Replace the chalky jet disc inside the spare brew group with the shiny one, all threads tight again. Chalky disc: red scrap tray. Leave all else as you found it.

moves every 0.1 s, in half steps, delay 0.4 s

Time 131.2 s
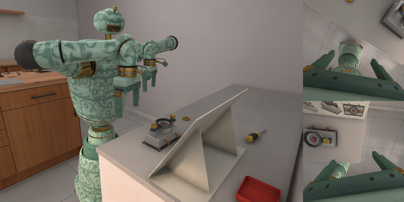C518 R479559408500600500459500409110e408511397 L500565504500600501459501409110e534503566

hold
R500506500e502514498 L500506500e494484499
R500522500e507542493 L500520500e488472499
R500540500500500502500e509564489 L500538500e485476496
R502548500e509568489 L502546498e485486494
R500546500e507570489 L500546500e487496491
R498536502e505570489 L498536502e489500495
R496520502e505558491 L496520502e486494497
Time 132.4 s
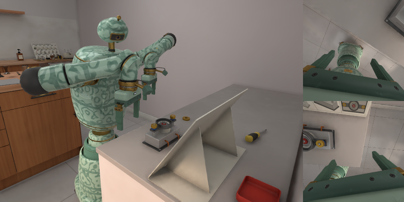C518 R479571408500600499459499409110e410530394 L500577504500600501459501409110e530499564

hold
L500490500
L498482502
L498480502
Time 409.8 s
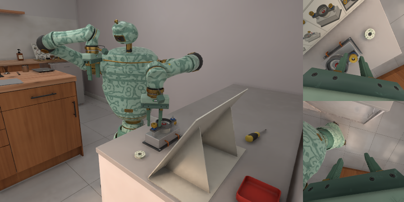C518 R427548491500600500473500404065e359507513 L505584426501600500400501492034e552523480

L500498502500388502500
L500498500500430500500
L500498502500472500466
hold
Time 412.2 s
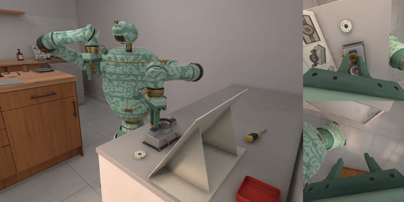C518 R427548492500600500473500404065e359507513 L505583427501600500473500596024e554535478

L498504500498624502500
L498504500498626502500
L498504502498624500500
L498504502498624502500
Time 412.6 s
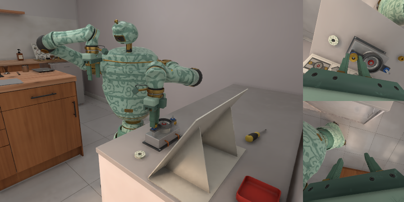C518 R427548491500600500473500404065e359507513 L505583426501600500558499582024e553541478

L498504502500622502500
L498504502500624502500e492522501
L500504502500624502500e498512500
L500504502500624502500
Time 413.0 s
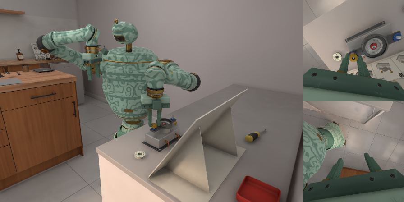C518 R427548491500600500473500404065e359507513 L505583426501600500600499505024e552547477

L500504502500616502500
L500504502500574502500
L500504502500528502500
hold
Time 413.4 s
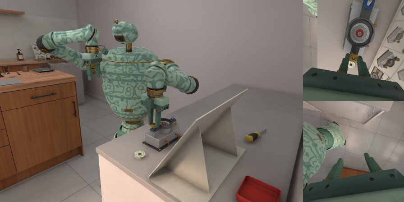C518 R427548492500600500473500404065e359507513 L505583426501600500567499426024e550551477

hold
L500500500500500500500
hold
hold
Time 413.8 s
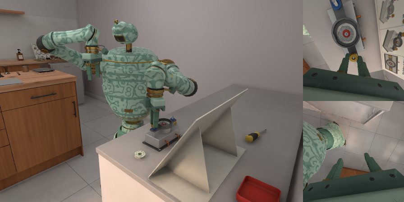C518 R427548492500600500473500404065e359507513 L505583426500600499529499404024e549554477

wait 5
L500500500500500500510
hold
L500504502
L498502502500470500500
L500500502500422500500e516468500
L500498500500390500500
L502496500500380500500
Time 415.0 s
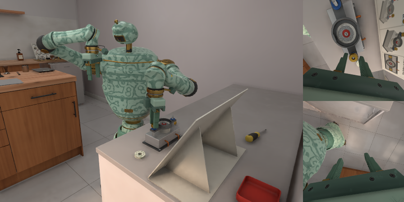C518 R427548491500600500473500404065e359507513 L505583426500600499529499404034e549554477

L500498500500378500500
L500498502500380500500
L500498502500380502500
L500496502500378502500e506478501
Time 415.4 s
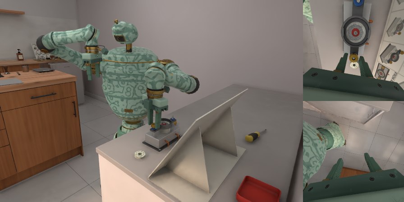C518 R427548491500600500473500404065e359507513 L505584426501600499570499429034e551550477

L500498500502378500500
L500498500502378500500
L500498500500378500500
L500496502500378500500
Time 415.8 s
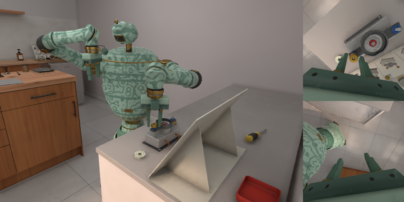C518 R427548491500600500473500404065e359507513 L505584426500600500600500510034e553543478

L500498502500378500500
L500498500500378500500
L500498500500380500500
L500498502500378502500
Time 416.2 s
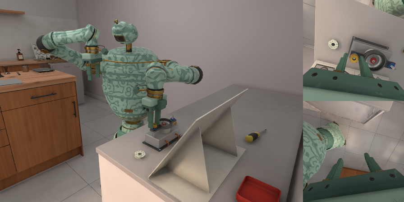C518 R427548491500600500473500404065e359507513 L505584426500600500554500584034e554537478

L500498502500380502500
L500498500502378500500
L500496500502380500500
L500496500500380500500
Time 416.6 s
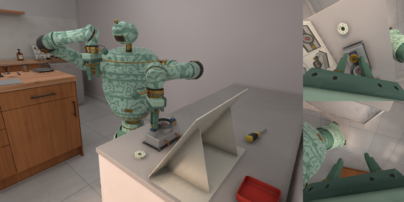C518 R427548491500600500473500404065e359507513 L505584426501600499468501595034e554531479

L500498502500380502500e495464509
L500498502500378502500
L500498502500378500500
L500498500500380500500e492484503
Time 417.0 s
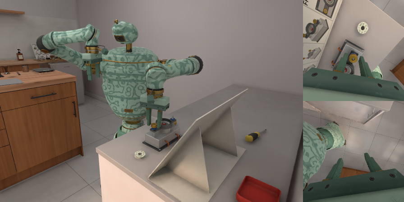C518 R427548491500600500473500404065e359507513 L505584426501600500406501534034e553525479

L500498500500380502500e496492500
L500498502500380502500
L500498502500410500500
L500498502500456500465
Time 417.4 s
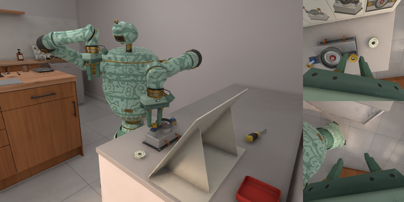C518 R427548491500600500473500404065e359507513 L505584426500600500415500448034e551518481

hold
hold
hold
hold
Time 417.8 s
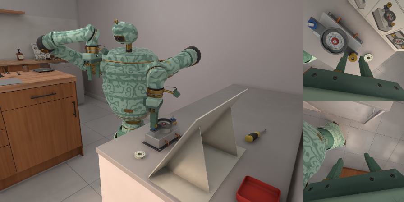C518 R427548491500600500473500404065e359507513 L505584426500600500479500402034e549515481

L502500498498532500500
L502500498498580498500
L502500498498612498500
L502500496498622500500
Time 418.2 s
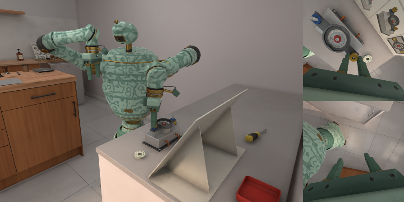C518 R427548492500600500473500404065e359507513 L505584427500600501484501401024e549515482

L502500496498626500500
L500500496498624500500
L500500496498624500500
L500500496498622500500
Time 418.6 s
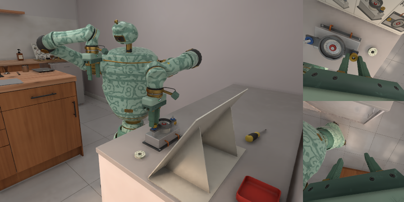C518 R427548492500600500473500404065e359507513 L505584427501600500432501427024e551518481

L500502496498624500500
L498502496498624500500
L498502496498624502500e502526496
L498502496498622502500
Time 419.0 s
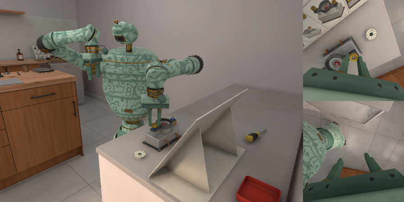C518 R427548492500600500473500404065e359507513 L505584427501600500400501508024e553526480

L498502496498624500500
L496502498498624500500
L496502498498624502500
L496502498500622502500
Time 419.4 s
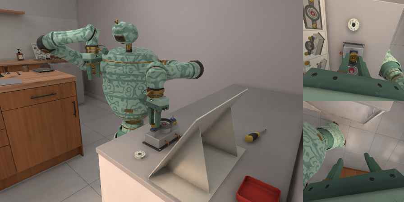C518 R427548492500600500473500404065e359507513 L505584427501600500444500583024e554532479

L496502500498622502500
L496504500498624502500
L496504502500626502500
L496504502500624502500
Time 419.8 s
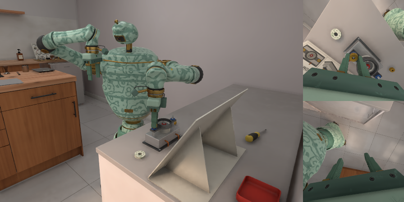C518 R427548491500600500473500404065e359507513 L505584427501600500530500595024e554538478

L496504502498622502500
L496504502498624502500
L498504504500626502500
L498504504500624502500e492526501
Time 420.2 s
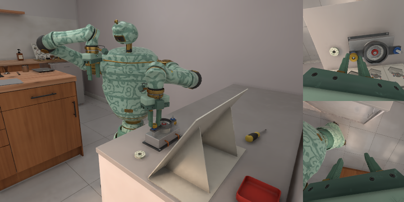C518 R427548491500600500473500404065e359507513 L505584426501600500593499536024e553544477

L498504502500626502500e496514500
L498504502500624502500
L500506502500592502500
L500504502500546502500
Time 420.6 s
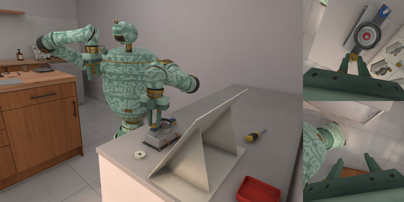C518 R427548491500600500473500404065e359507513 L505583426501600499587499450024e551550477

hold
L500504502502502500500
hold
L500500500500500500500
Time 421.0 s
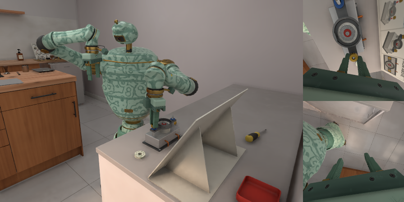C518 R427548492500600500473500404065e359507513 L505583426500600499531499405024e549553477

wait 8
L500500500500500500510
L500502502
L500504502502502500500
hold
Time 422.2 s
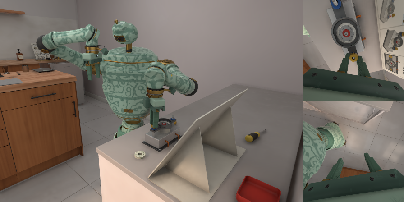C518 R427548492500600500473500404065e359507513 L505583426500600499529499404024e549553477

L498500500500486500500
L498498500500440500500
L500498502500398500500
L502498502500382500500
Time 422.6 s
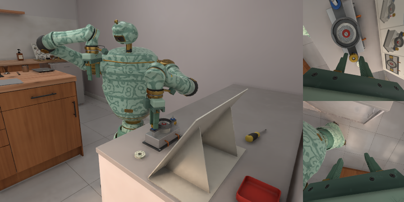C518 R427548491500600500473500404065e359507513 L505584426501600500528500404034e549554477

L502498502500380500500
L500496500500380500500
L500496500500378500500
L500498500500378500500
